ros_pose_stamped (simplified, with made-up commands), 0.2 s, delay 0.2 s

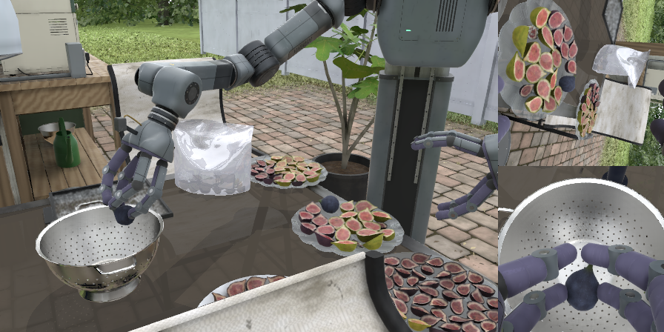R 807 -605 171, 55 -29 -78, -46 -89 0, 3, tips 22 -12 173, 22 10 172, -22 24 176, -22 -23 176. L 539 3 188, -19 -89 -43, -9 -42 90, 144, tips 22 82 176, 22 -82 176, -22 -82 176, -22 82 176. Camera 1460 -146 547, -89 -26 -37, -28 96 0
right_pose: {position: {x: 0.8072, y: -0.6052, z: 0.1705}, orientation: {x: 0.916, y: -0.226, z: 0.322, w: 0.077}}
right_gripper: {position: 0.0029}
right_thumb: {thumb_x: 0.0221, thumb_y: -0.0123, thumb_z: 0.1732}
right_index: {index_x: 0.0221, index_y: 0.0098, index_z: 0.1717}
right_middle: {middle_x: -0.0221, middle_y: 0.0242, middle_z: 0.1755}
right_ring: {ring_x: -0.0221, ring_y: -0.0225, ring_z: 0.1755}
left_pose: {position: {x: 0.5390, y: 0.0035, z: 0.1879}, orientation: {x: 0.840, y: -0.090, z: -0.054, w: 0.533}}
left_gripper: {position: 0.1445}
left_thumb: {thumb_x: 0.0221, thumb_y: 0.0820, thumb_z: 0.1758}
left_index: {index_x: 0.0221, index_y: -0.0816, index_z: 0.1759}
left_middle: {middle_x: -0.0221, middle_y: -0.0817, middle_z: 0.1763}
left_ring: {ring_x: -0.0221, ring_y: 0.0816, ring_z: 0.1759}

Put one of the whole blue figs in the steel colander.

right_pose: {position: {x: 0.8225, y: -0.6235, z: 0.1694}, orientation: {x: 0.913, y: -0.221, z: 0.332, w: 0.081}}
right_gripper: {position: 0.0026}
right_thumb: {thumb_x: 0.0221, thumb_y: -0.0122, thumb_z: 0.1732}
right_index: {index_x: 0.0221, index_y: 0.0093, index_z: 0.1718}
right_middle: {middle_x: -0.0221, middle_y: 0.0125, middle_z: 0.1720}
right_ring: {ring_x: -0.0221, ring_y: -0.0099, ring_z: 0.1716}
left_pose: {position: {x: 0.5386, y: 0.0035, z: 0.1881}, orientation: {x: 0.839, y: -0.090, z: -0.054, w: 0.533}}
left_gripper: {position: 0.1436}
left_thumb: {thumb_x: 0.0221, thumb_y: 0.0823, thumb_z: 0.1760}
left_index: {index_x: 0.0221, index_y: -0.0814, index_z: 0.1760}
left_middle: {middle_x: -0.0221, middle_y: -0.0810, middle_z: 0.1761}
left_ring: {ring_x: -0.0221, ring_y: 0.0819, ring_z: 0.1765}
